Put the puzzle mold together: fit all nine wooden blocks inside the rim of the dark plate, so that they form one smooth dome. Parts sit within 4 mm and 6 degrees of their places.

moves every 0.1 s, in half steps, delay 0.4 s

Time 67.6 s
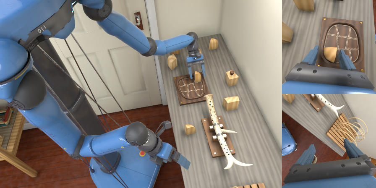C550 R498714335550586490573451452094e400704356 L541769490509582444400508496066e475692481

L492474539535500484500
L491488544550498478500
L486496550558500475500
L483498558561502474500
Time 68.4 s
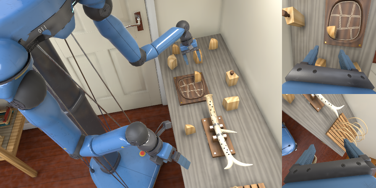C550 R498714335550586490573451452094e400704356 L538755509526595483404527504066e461700473

L441502617538518513500
L435506614519520528500
L439510602503518535500
L447516586491516537500
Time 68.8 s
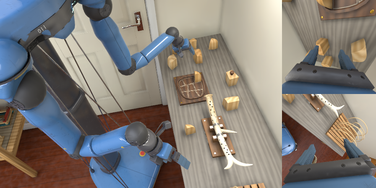C550 R497714335550586490573451452094e400704355 L530755528538589525409533524066e447703462

L466518560489512530500
L482518532494506518500
L494512511497502508500
hold
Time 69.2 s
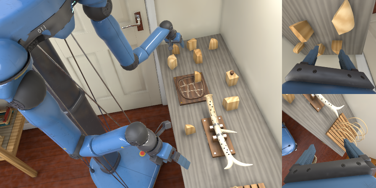C550 R497714335550586490573451452094e400704356 L517756551525592531409511540066e450702469

hold
hold
L505520507500500500493
L510542513
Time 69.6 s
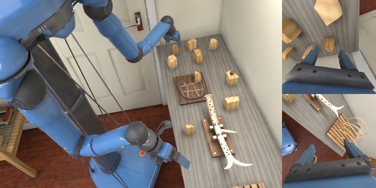C550 R498714336550586490573451452094e400704356 L513759558515596525410503544066e456699479

L514560518
L514568518
L509556515
L505536509
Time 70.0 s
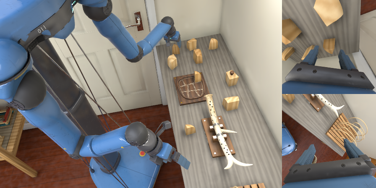C550 R497714335550586490573451452094e400704355 L514762558515596525410503544065e456699480

L502518504
hold
hold
hold
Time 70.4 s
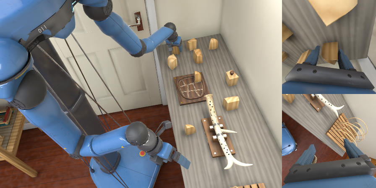C550 R498714336550586490573451452094e400704356 L516775562515596525410503544059e461696486

L500500500500500500493
hold
hold
L500498500500500500493
hold
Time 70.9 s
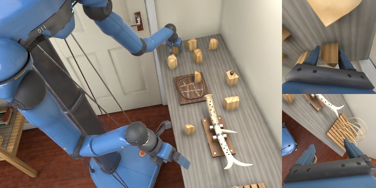C550 R497714335550586490573451452094e400704356 L517777562515596525410503544059e462695487

L500498500500500500493
hold
hold
L500498500
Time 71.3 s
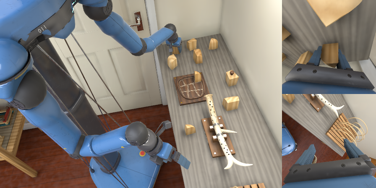C550 R498714335550586490573451452094e400704356 L517777562515596525410503544047e462695487

L500488500
L501472498
L504446495501504498500
L510424490505508497500
L525416474511516493500
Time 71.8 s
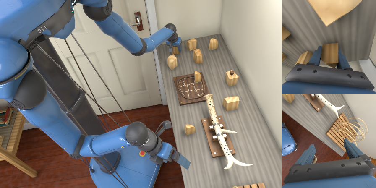C550 R498714336550586490573451452094e400704356 L517776562515596525410503544046e462695487

L546420455514526488500
L560442430516534487500
L568464414517538488500
L567478400515538491500
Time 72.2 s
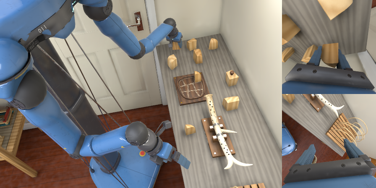C550 R498714336550586490573451452094e400704356 L519763561518594527413503548046e459697483

L559486393512538494500
L548490388508536496500
L541490384504534501500
L530490381502534504500
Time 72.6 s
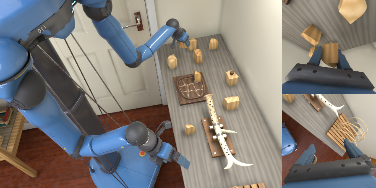C550 R497714335550586490573451452094e400704356 L532752544534588532428503570046e455701472

L521492379499532504500
L514494379497532508500
L506494377496532512500
L496496377493532515500
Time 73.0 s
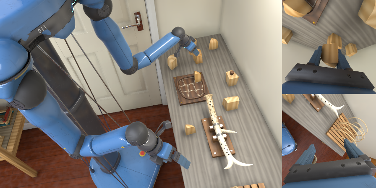C550 R498714335550586490573451452094e400704356 L542749519543587527449498586046e450703463

L490502377492532517500
L484522385492530517500
L479542397492528517500
L483560428492520514500
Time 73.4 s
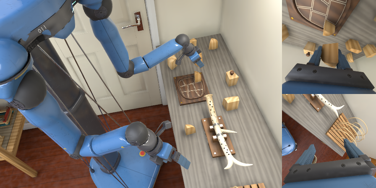C550 R498714335550586490573451452094e400704356 L545747492542590515472497596046e445704458

L489570459493512509500
L495556481496506505500
L497534495499504502500
L497516500
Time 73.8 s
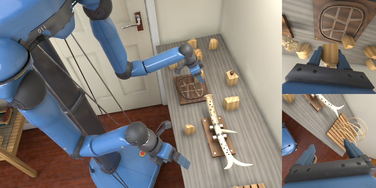C550 R497714335550586490573451452094e400704356 L541756467531595501495501600046e444704456

hold
hold
hold
hold
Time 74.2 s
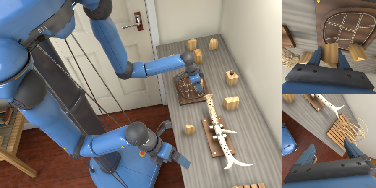C550 R498714336550586490573451452094e400704356 L540765464529596498498503600046e444704456

hold
L502516504500498500500
L503532505
L502534504
L500526500
